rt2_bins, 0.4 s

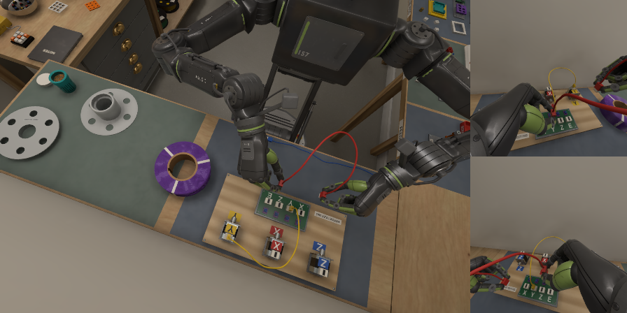R 549 -17 232, 3 70 -71, 100 -6 -1, 2, tips 14 35 124, 16 59 126, 7 45 63, -10 43 56, -22 42 51. L 522 123 177, 4 -71 -70, -100 -6 0, 3, tips 14 -34 124, 16 -59 126, 7 -45 63, -10 -42 56, -22 -41 51. Base. Camera 703 -105 717, -35 -5 -94, -33 94 7

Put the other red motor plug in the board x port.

0 182 164 143 127 130 126 255 128 131 127 128 124 127 128 128 128 128 128 128 128 128 128 161 151 127 129 127 129 254 128 128 128 128 128 128 128 128 128 128 128 128 128 128 128 128 128 128
